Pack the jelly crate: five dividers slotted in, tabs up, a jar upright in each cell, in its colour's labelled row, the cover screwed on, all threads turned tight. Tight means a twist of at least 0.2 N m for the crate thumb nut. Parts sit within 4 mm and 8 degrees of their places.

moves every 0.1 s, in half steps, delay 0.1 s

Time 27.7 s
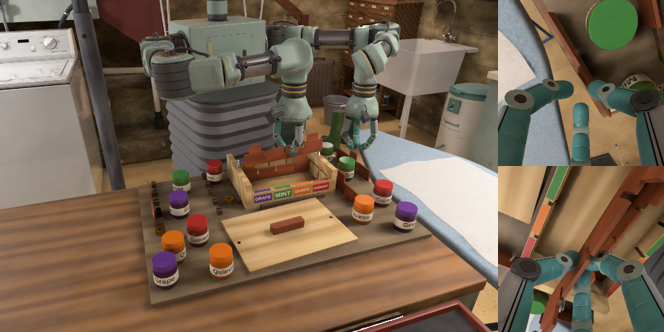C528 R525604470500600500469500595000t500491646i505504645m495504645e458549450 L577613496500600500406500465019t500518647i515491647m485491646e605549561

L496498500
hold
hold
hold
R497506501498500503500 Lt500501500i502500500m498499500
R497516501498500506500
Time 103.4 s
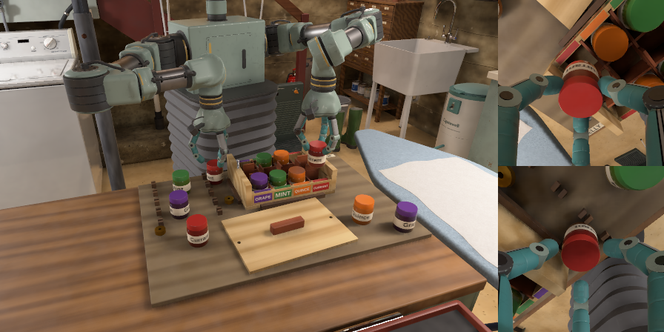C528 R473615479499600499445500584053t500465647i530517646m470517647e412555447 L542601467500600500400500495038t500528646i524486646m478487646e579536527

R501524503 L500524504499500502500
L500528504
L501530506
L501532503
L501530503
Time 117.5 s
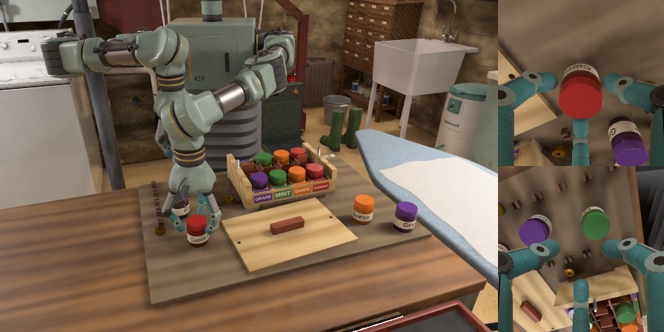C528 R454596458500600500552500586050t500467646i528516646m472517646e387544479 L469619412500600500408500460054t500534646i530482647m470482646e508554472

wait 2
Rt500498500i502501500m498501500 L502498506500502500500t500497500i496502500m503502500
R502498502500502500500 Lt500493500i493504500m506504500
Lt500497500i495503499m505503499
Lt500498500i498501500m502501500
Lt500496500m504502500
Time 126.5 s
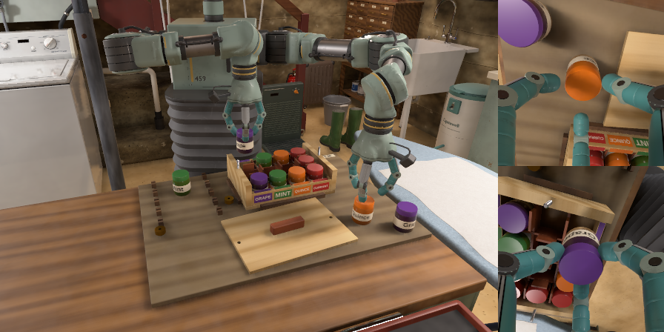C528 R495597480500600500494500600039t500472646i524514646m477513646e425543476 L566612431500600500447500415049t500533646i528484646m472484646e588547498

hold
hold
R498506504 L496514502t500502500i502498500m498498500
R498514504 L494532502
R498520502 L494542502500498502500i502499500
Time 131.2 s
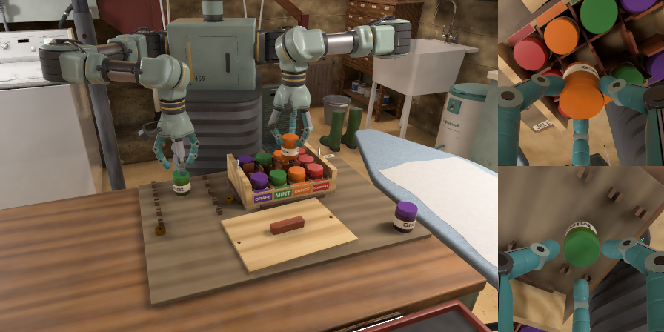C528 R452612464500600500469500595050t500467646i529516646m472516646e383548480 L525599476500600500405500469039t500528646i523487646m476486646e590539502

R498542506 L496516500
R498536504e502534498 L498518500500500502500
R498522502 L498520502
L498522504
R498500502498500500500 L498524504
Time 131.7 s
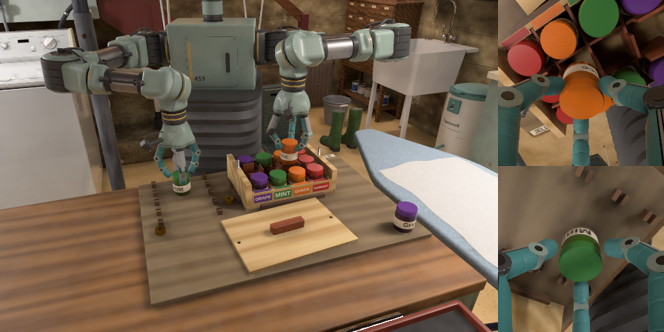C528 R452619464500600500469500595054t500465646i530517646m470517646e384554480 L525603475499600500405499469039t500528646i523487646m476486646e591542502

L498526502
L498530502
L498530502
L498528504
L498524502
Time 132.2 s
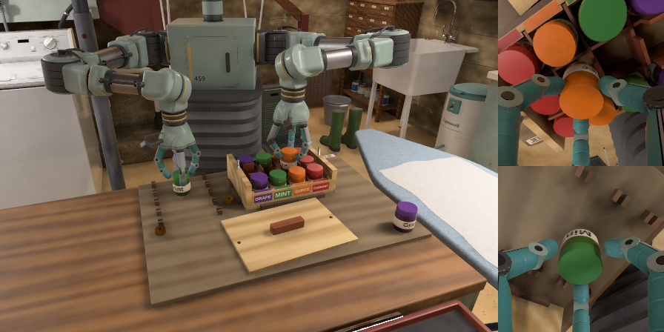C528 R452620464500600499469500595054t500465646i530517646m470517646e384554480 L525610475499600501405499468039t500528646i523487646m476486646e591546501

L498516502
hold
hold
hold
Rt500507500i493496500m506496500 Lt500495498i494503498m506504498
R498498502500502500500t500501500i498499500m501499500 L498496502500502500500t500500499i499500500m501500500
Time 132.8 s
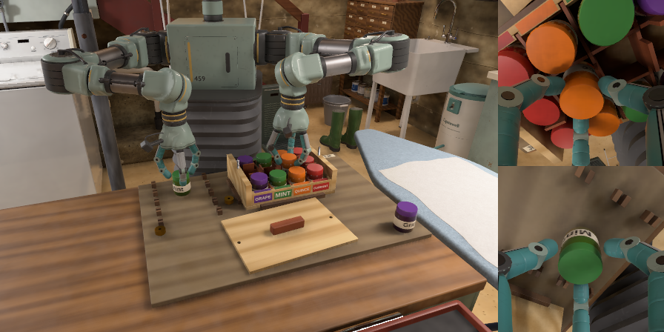C528 R452619464500600499469501595054t500465646i530517646m470517646e384554480 L525614475499600500405499469039t500528646i523487646m476486646e591548501

Rt500505499i493497498m506496498 Lt500502500i501499500m499499500
Rt500504500i496498500m504498500 L498494502t500503500i502499500m498499500
Rt500504501m503498501 L500476502i502499499m498499499
Rt500498501i502501501m502499501 L508458496500496498500i503499500m498499500
Rt500501499i498498499m502499499 L529452477500486498500t500501500i503499500m498499500
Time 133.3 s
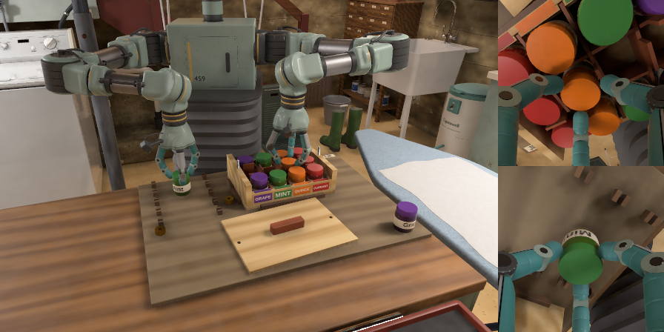C528 R452619464500600499469500595042t500470647i525514646m475514646e384554480 L525613475499600501405499469044t500531646i525485646m474485646e591547501

R498494502t500506498i492495497m507496497 L555462456500476498500i502499501
R498478502500498500500t500511496i487492495m512493495 L578482438500468500500m498499500
R500454502i487493495m512493495 L590496429500464500500t500501500i501499500
R506422504 L596506425500462500500
R514400506500498500500 L596506425500460498500
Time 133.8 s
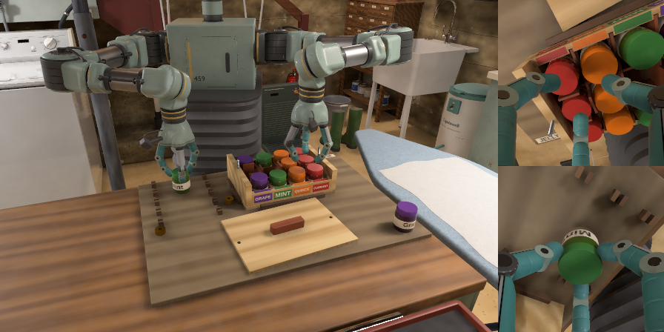C528 R452616464500600499469500595039t500471646i524514646m477513646e384552480 L537606465499600501412499453049t500532646i528484647m472484646e595545506

R538396507500492500500 L594508425498462498500e500500500
R564406510500482500500 L594506425498462498500
R591430515500476500500 L594506423498462498500
R609450517500472500500 L596508423498462498500
R617468518502470500500 L594508423500462498500
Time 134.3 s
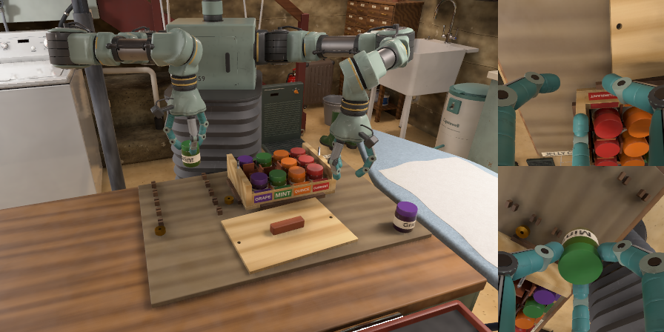C528 R462597465500600499460501592039t500471646i523514646m477513646e393538479 L559608447499600501430500429050t500533646i528484646m471483646e596545508

R619474516500470500500 L594506423498462498500
R617474518500470498500 L590504425498462498500
R617474518500470498500 L586506431498464498500
R617478520500470498500 L570504444500470498500
R617486518500470498500 L553502456500478496500
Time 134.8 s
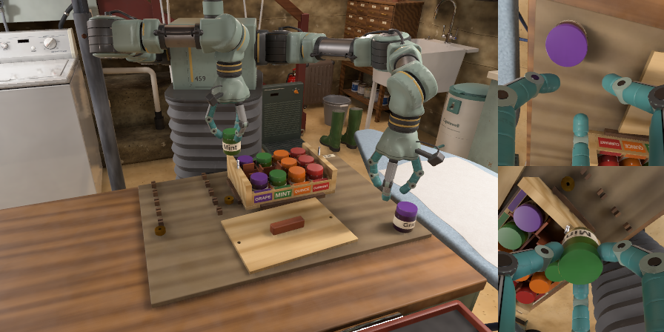C528 R489591468500600500440500580039t500471646i523514646m477513646e419532478 L580611429499600500453500411050t500533646i528484646m471483646e590547500

R605510517500472498500 L529500475498488498500
R586534513500476500500e593534515 L510498490498494498500
R554550510
R526548507
R504532504
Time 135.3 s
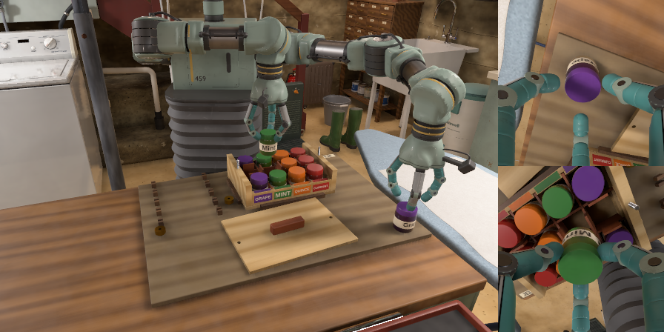C528 R511595471499600501426499567039t500471646i523514646m477513646e442535481 L588612423500600500463500407050t500533646i528484646m471483646e584548494

hold
R496500502498500498500
hold
hold
L498496504
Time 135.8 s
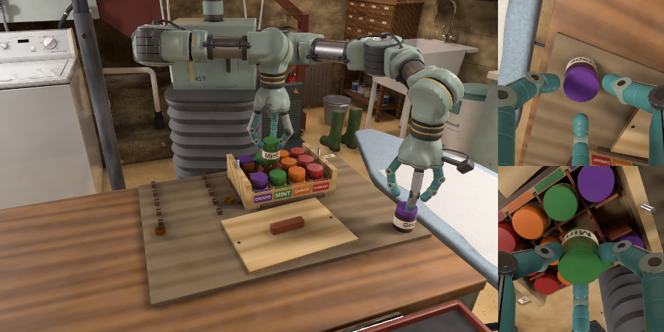C528 R512599471500600500426500567039t500471646i523514646m477513646e442538480 L587612423500600500463500407050t500533646i528484646m471483646e584548494

hold
hold
hold
L496494506
hold
hold
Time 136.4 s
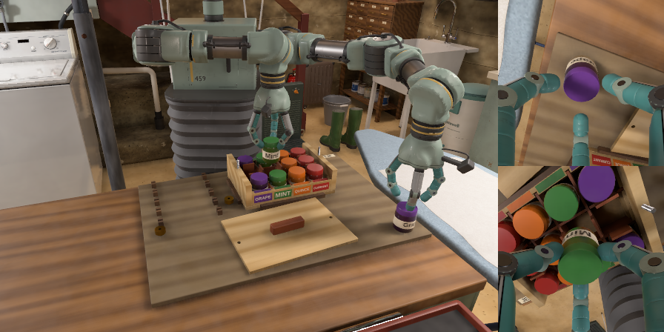C528 R512599471500600500426500567039t500471646i523514646m477513646e442538480 L587611423500600500463500407050t500533646i528484646m471483646e584548494

hold
R496504504 L494514504t500502500i502499500m498499500
R496514504500500498500 L494532504
R494522504 L494542504
R496524502 L496538504
R496526502 L496522504
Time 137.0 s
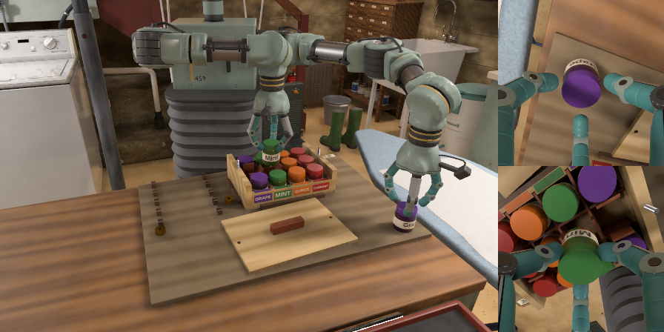C528 R512601472501600500426500567039t500471646i523514646m477513646e441540480 L587616423500600500463500407053t500535646i530483646m470482646e584551494

R498530502
R498534504
R496536504
R496534504
R496532502
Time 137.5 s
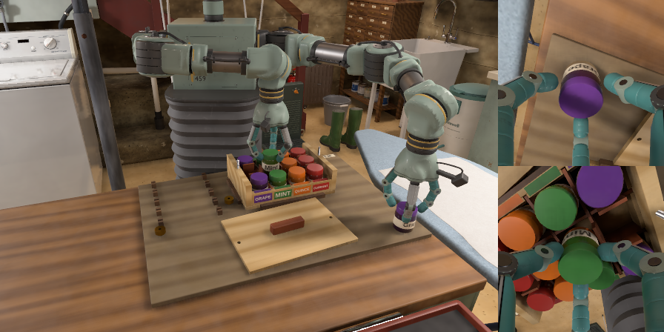C528 R512609472501600500426500567039t500471646i523514646m477513646e441545479 L587619423500600500463500407054t500535646i530483646m470482646e585552494

R498520502
hold
hold
Rt500507498i492495497m509496497 L498498504500502500500t500497500i497502500m503502500
R498500504502502500500t500502499i497498499m503499499 Lt500490500i491505500m509505500
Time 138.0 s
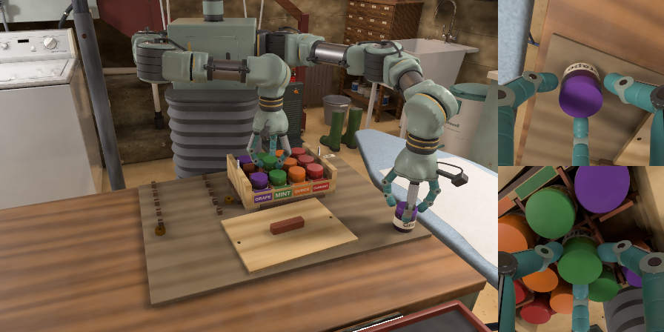C528 R512613471500600500426500567039t500471646i523514645m477513646e441548479 L587619423500600500463500407054t500535646i530483646m470482646e585552494

Rt500499500i500501500m499500500 Lt500497499i496502499m504502499
R498496502t500498500i502501500m498501500 L498496502500502500500t500499500i499501500m501501500
R498478502500500498500t500498500i502502500m498501500 Li501500500m503502500
R494456500500498498500 Lt500502501i501500501m503502501
R484430493500494498500i502501501m498502500
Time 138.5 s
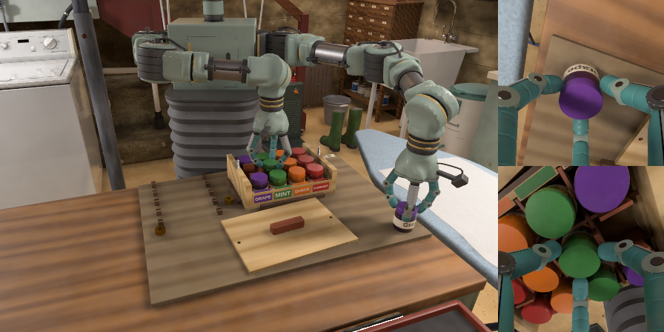C528 R512613471500600501426500567043t500469646i525514645m475514646e442548479 L587620423500600500462500408044t500531646i526485646m474485646e584552494

R469420481500490500500i502501501m498502500 L496492504t500498500i496502499m502501499
R457434469500476500500i503501501 L494472506500498500500t500492498i490505497m507504497
R447460460500460500500t500499500 L490450508t500488496i486508494m512507494
R434490452500448500500m499501500 L474428515500504500500
R426508444500446500500 L457422523500516500500t500491497
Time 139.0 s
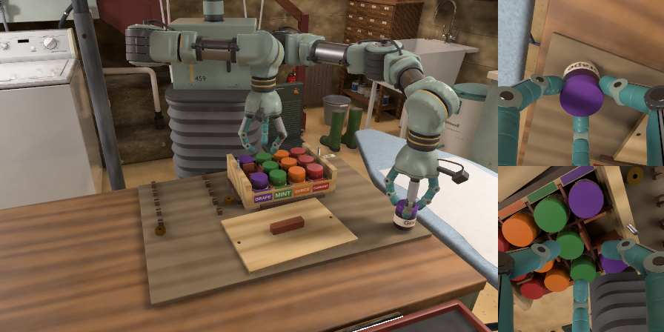C528 R506599466501600501418500557048t500468646i528516646m472516646e435538479 L587616424500600500462500407039t500529646i524486646m477487646e585550495

R420518440500446500500 L437432532500532500500
R420520440500446500500 L425448540500544500500
R418522439498444500500 L411468545500552500500
R420522439498444500500 L404478549500554500500
R420522437498444500500 L398484551500554500500
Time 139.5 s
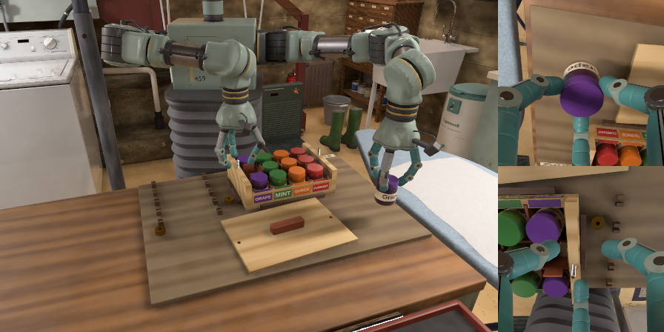C528 R489603453500600501402500518050t500467646i528516646m472516646e422538477 L574603430500600500441500419039t500529646i524486646m478487645e589543500

R420522439500446500500 L398484553500554502500
R418522439500446500500 L398486553500556502500
R418522441500446500500 L398484553502556502500
R418522439498444500500 L396484551502556500500
R420522439498444500500 L396486551502554500500
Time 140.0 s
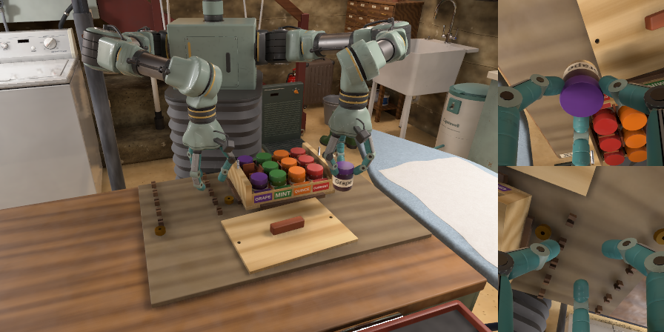C528 R471609438500600501403500476050t500467646i528516646m472516646e411540476 L551601441500600500413500451039t500529646i524486646m478487645e590540501

R418524437498444500500 L398486551500554500500
R418526437500446500500 L398486553500554500500
R422534442500446500500 L398484553500554502500
R434540452500448500500 L398486553500554502500
R451546466498462500500 L398486551500554500500
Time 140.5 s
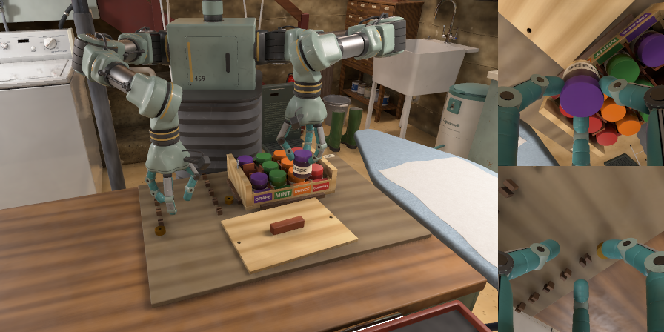C528 R453615424500600501422501438050t500467646i528516646m472517646e406544476 L528598453500600500400500492039t500529646i524486646m478487645e584537496

R469546479498480500500 L398486551500552500500
R484534493 L396488553500552500500
L400494551500550502500
L421504541500542500500i489508496m511505496
L449512528502530500500
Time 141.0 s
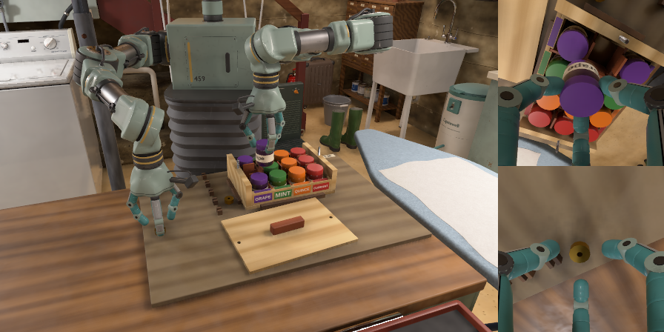C528 R446624419500600501433501425050t500467646i528516646m472517646e406550475 L506597464500600500405500532039t500529646i523486646m478487645e572534488

L476512515500516500500
hold
L498500504500502502500
L500496502
hold
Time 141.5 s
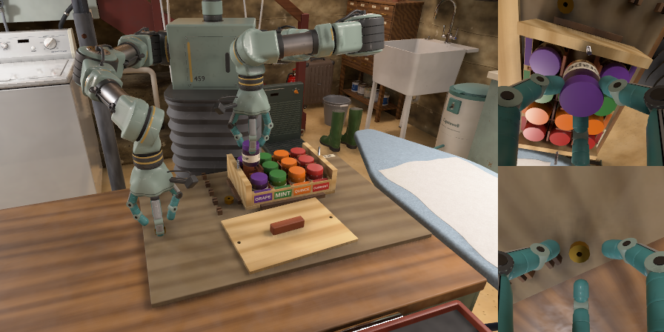C528 R446624419500600500433500426050t500467646i528516646m472517646e406550475 L499599467500600500411500545039t500529646i524486646m478487645e567534485

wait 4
L500498502
hold
hold
Rt500504500i496498500m503498500 L498504502
L500512502i488508494m509506496
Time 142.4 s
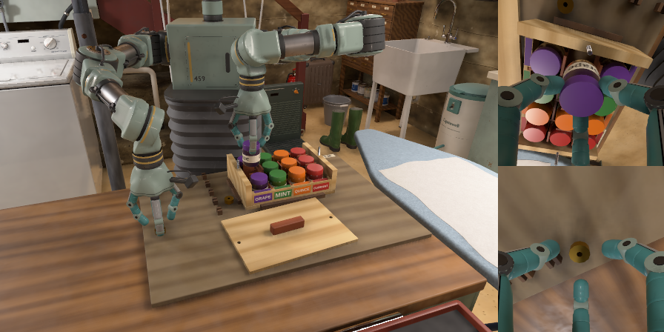C528 R446624419500600500433500426049t500467646i528516646m472516646e406550475 L499599467500600500411500545039t500529646i524486646m478487645e567535485

Rt500504500m503498500 L500520504
Rt500504500i496498500m503498500 L500522504
Rt500504500i497498500m503498500 L498526504
Rm503498500 L498528502
Ri497498499m503498499 L498530502
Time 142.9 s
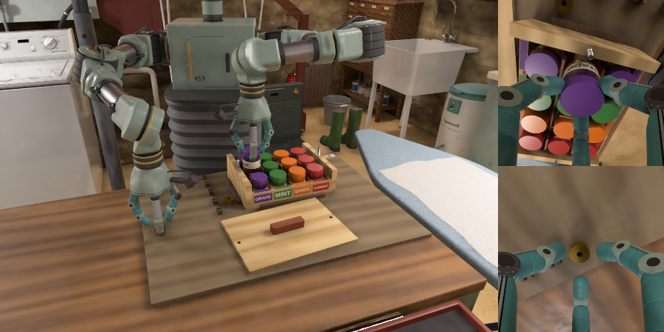C528 R446624419500600500433500426037t500474646i523513646m476514646e406550475 L500604467500600500411500545039t500529646i524487646m478488645e568537484

Ri499500500m502499500 L498532502
Rt500503499i496498499m503498499 L498532504
Rt500500501i501500501m500500501 L500528504
Rt500503499i496497499m503498499 L500516502
Rt500499501i502501501m499501501 L500506502
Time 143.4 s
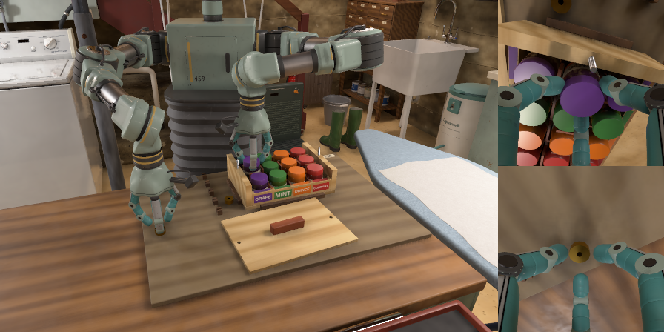C528 R446624419500600500433500426032t500476646i520512646m479512646e406550475 L500612467500600500411500545039t500529646i524487646m478488645e567542483

L498498502
hold
hold
Lt500495498i494504498m505503498
L498498502500502498500t500499500i499500500m501500500
Lt500501500i501499500m499499500
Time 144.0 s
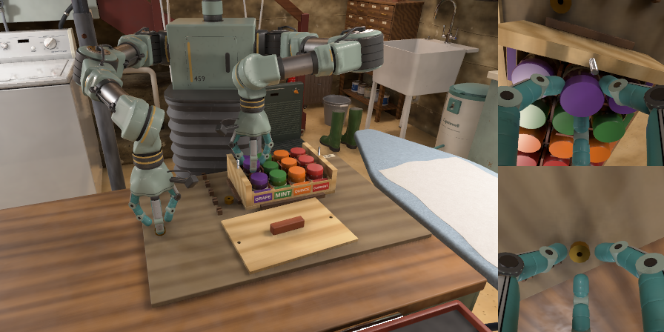C528 R446624419500600500433500426034t500475647i522512647m479513646e406550475 L500612467500600500411500545039t500529646i524486646m478487645e567543483

L498494502t500503500i502499500m498499500
L498472502m498499500
L500452500
L507442482498506502500i502499500m497498500
L519452459500516500500m497498500
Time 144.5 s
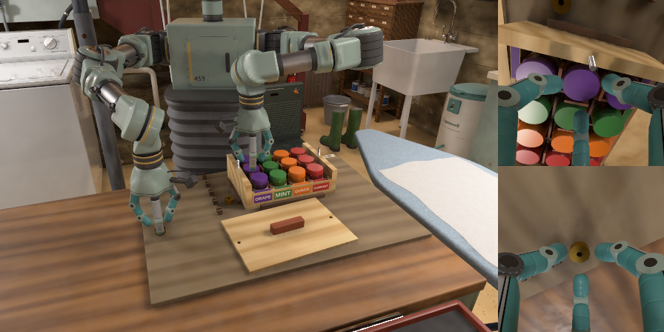C528 R446624419500600500433500426034t500475647i522512647m478513646e406550475 L500609467500600500411500546045t500533646i526485646m475486646e567540483

L530482431500528500500i502499500
L539512413500538500500m498499501
L543534401500544500500
L545540397500546500500
L545540395498546500500
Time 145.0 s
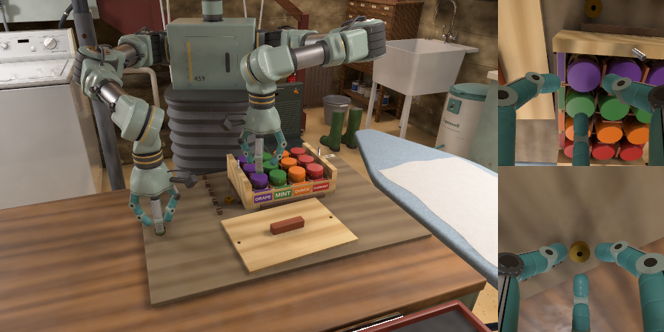C528 R446624419500600500433500426034t500475647i522512647m478513646e406550475 L506606452500600500423499564049t500533646i528484646m472484646e568538484

L545540397498546500500
L545538397498546498500
L543536401498544498500
L535530417498538498500
L528524435498528500500
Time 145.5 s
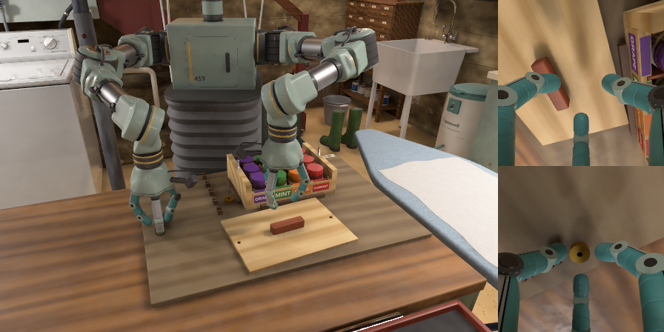C528 R446624419500600500433500426034t500475647i522512647m478513646e406550475 L516616428500600501450499586049t500533646i528484646m472484647e562543480

L515512464498518500500
hold
R498496504
hold
hold
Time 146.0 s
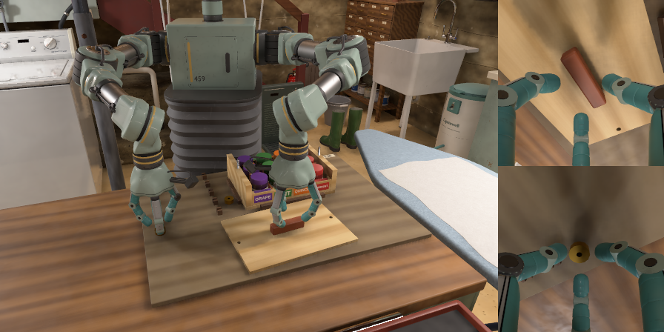C528 R446624419500600500433500426034t500475647i522512647m478513646e405550475 L520619419500600500462500593049t500533646i528484646m472484647e557546478

L498514502t500497501i498501501m503501500
L498532500t500497499i496502499m505503498
L498542502502498500500t500498500i498501500m502501500
L498538502t500495498i494504498m507504498
L498522504t500500501i500500501m499499501
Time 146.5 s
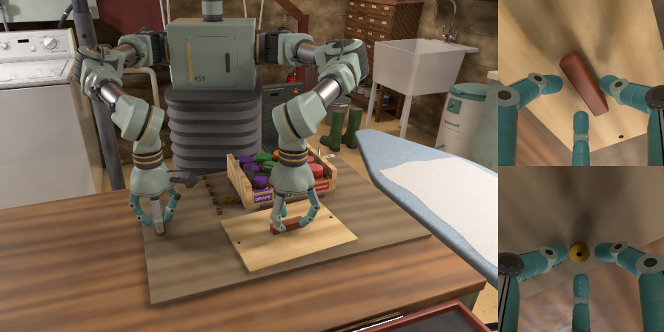C528 R446624419500600500433500426034t500475647i522512647m478513646e406550475 L520624418500600500462500592043t500530646i526485646m475486646e557549477

hold
Lt500502501m497498501
hold
hold
L498496502500502500500t500491500i492504500m507504500
